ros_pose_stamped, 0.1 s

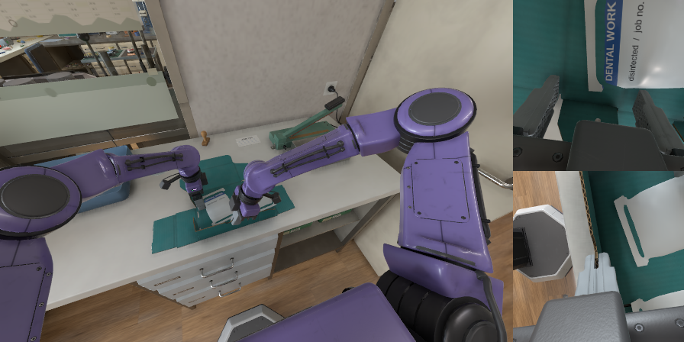R 412 -51 67, 2 38 -92, 100 2 2, 3. L 578 59 23, 0 0 -100, -100 -2 0, 86. Base. Camera 125 -26 598, 65 -22 -73, -32 -95 0
right_pose: {position: {x: 0.4124, y: -0.0510, z: 0.0670}, orientation: {x: -0.686, y: -0.701, z: -0.145, w: 0.131}}
right_gripper: {position: 0.0027}
left_pose: {position: {x: 0.5782, y: 0.0589, z: 0.0233}, orientation: {x: 0.715, y: -0.699, z: -0.001, w: 0.001}}
left_gripper: {position: 0.0859}
base: {forward: 0.0000, left: 0.0000, turn_left: 0.000}

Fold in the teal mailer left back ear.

right_pose: {position: {x: 0.4119, y: -0.0500, z: 0.0614}, orientation: {x: -0.684, y: -0.704, z: -0.138, w: 0.132}}
right_gripper: {position: 0.0001}
left_pose: {position: {x: 0.5789, y: 0.0749, z: 0.0261}, orientation: {x: 0.713, y: -0.701, z: -0.001, w: 0.001}}
